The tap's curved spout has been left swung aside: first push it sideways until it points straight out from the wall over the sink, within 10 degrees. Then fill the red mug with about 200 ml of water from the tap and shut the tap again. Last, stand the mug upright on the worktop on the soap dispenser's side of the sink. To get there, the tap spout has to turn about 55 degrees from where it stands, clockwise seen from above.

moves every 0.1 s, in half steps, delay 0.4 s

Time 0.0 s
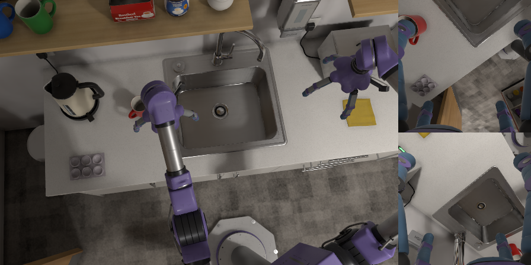C576 R623774361500600500402500480195t500390679i609500679m500609679r391500679 L469785329500600500598500520196t500610679i610500679m500390679r390500679

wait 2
R501502502
R501506504501498502500
R502512506502494503500
R503516508504492505500
R504520512505492506500
R503524515504490509500
R502528516507488510500
R500532517507488510500
R499536518508486511500
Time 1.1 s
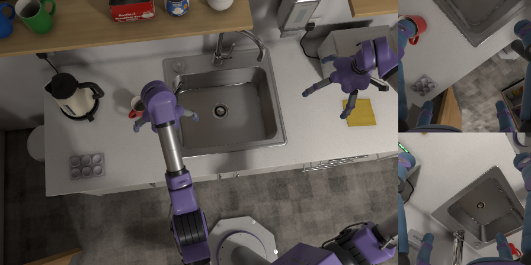C576 R623777362498600501403498476195t500390679i609500679m500609679r391500679 L469785329500600500598500520196t500610679i610500679m500390679r390500679

R495538521509484513500
R494540522512484513500
R489542523513484515500
R484544522515482517500
R479544522515480517500
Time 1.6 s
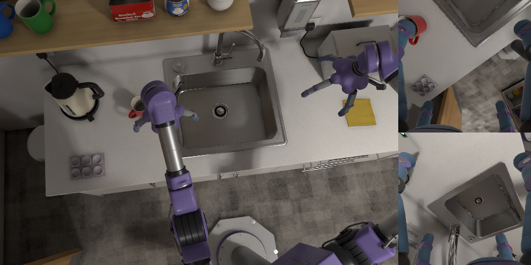C576 R623784367489599506406491466195t500390679i609500679m500609679r391500679 L469785329500600500598500520196t500610679i610500679m500390679r390500679

R474542522516480518500
R468542524519482519500
R464540521519482519500
R458536521520482520500
R453532520522482521500
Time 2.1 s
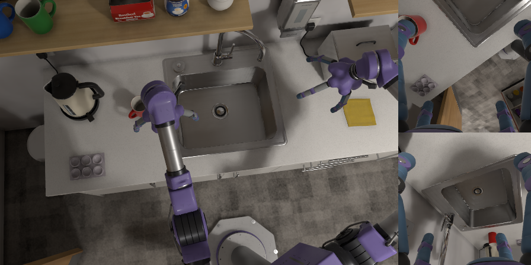C576 R619796373473595514415484449195t500390679i609500679m500609679r391500679 L469785329500600500598500520196t500610679i610500679m500390679r390500679

R449530518522484521500
R446526517522484521500
R445520516522486521500
R443516514522488521500
R439510512522488521500
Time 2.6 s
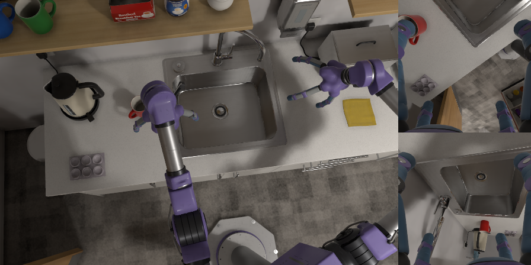C576 R609805378454586524429481432195t500390679i609500679m500609679r391500679 L469785329500600500598500520196t500610679i610500679m500390679r390500679

R441504511524488520500
R443502510522490521500
R445498506521492519500
R446494504520494518500
R451492504519496516500
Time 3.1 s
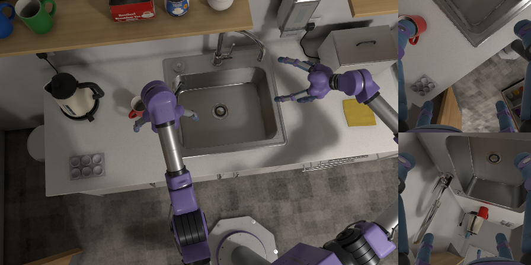C576 R593810382436570532442484420195t500390679i609500679m500609679r391500679 L469785329500600500598500520196t500610679i610500679m500390679r390500679

R455490503519496516500
R460488502518496514500
R464488501514496512500
R468490501511498512500
R474490499510498510500
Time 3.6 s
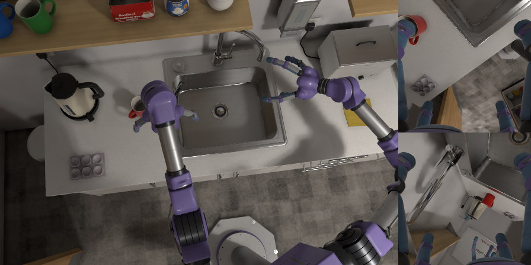C576 R578808384424552539450492414195t500390679i609500679m500609679r391500679 L469785329500600500598500520196t500610679i610500679m500390679r390500679

R480490500509498509500
R484492499506500505500
R490496500505500504500
R494498499
hold
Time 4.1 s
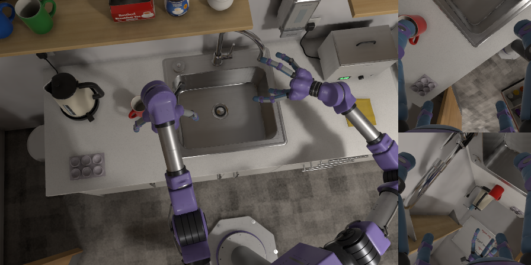C576 R569805384418538542454498411195t500390679i609500679m500609679r391500679 L469785329500600500598500520196t500610679i610500679m500390679r390500679

hold
hold
R488508514 L482508503504502495500t500490500i490500500m500510500r510500500
R473518527 L462516505509506489500t500488500i488500500m500512500r512500500
R457524536 L443528514515508489500t500489500i489500500m500511500r511500500
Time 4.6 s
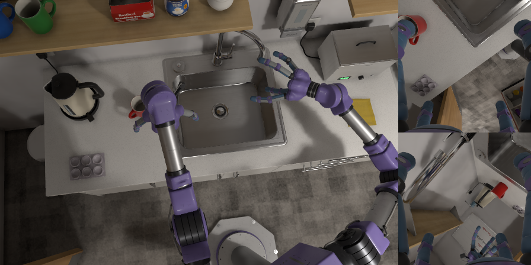C576 R567803384417534543454500411195t500390679i609500679m500609679r391500679 L469785329500600500598500520196t500610679i610500679m500390679r390500679

R454526536 L442534522518510494500t500493500i489500500m500511500r511500500
R451520514500500500500 L453542534522514506500t500495500i489500500m500511500r511500500
R449514485500496500500 L463552544523518518500t500495500i489500500m500511500r511500500
R459506458500488500500 L465556547524518522500t500494500i489500500m500511500r511500500
R469502444500480500500 L460554547525518524500t500493500i489500500m500511500r511500500
